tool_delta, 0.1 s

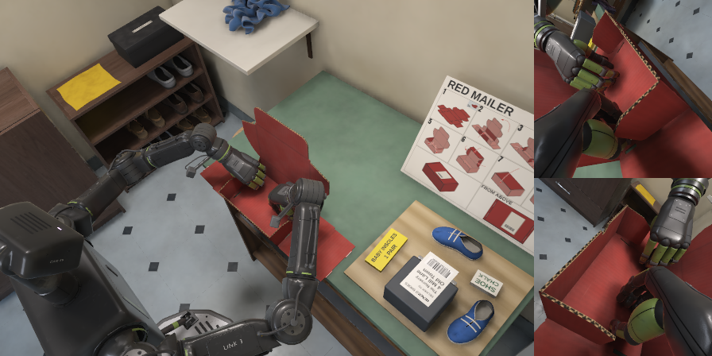R -120 1007 622, 1 100 1, -69 0 72, 27, tips 15 26 124, 21 68 125, 4 68 125, -12 68 121, -28 71 110. L -210 1006 743, 25 94 24, -70 1 72, 0, tips 16 -42 122, 21 -57 125, 4 -54 124, -12 -53 122, -28 -55 109. Base. Camera 1025, -14 79 60, 99 17 0

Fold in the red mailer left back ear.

R500499488500501500506t501495501i500505500m500502500r500502500l500502500 L505499511499501501500t502478489i499514494m500503498r500500500l500500500 B500500500
